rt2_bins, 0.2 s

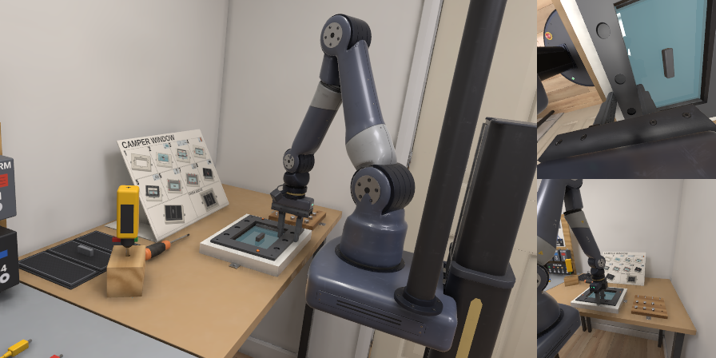R 305 -113 44, 0 0 -100, 100 2 0, 38. Base. Camera -28 899 481, 37 -90 -25, -91 -40 11

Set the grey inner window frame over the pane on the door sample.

0 128 128 128 128 128 128 253 128 128 128
